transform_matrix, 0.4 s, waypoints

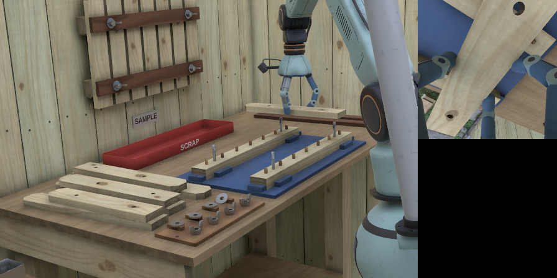R 326 -409 119, 0 3 -100, -14 -99 -2, 65, tips 0 -48 147, 32 20 146, -31 20 146. Base. Camera -271 1234 467, 46 -86 -24, -89 -46 -6
matrix: 0.990 -0.138 -0.002 0.326 -0.137 -0.990 0.025 -0.409 -0.005 -0.025 -1.000 0.119; gripper: 0.065; thumb: 0.000 -0.048 0.147; index: 0.032 0.020 0.146; middle: -0.031 0.020 0.146
base: 0.000 0.000 0.000

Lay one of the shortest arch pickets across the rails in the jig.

matrix: 0.990 -0.138 -0.003 0.296 -0.138 -0.990 0.018 -0.476 -0.006 -0.017 -1.000 0.089; gripper: 0.050; thumb: 0.000 -0.028 0.143; index: 0.030 0.008 0.144; middle: -0.028 0.007 0.144
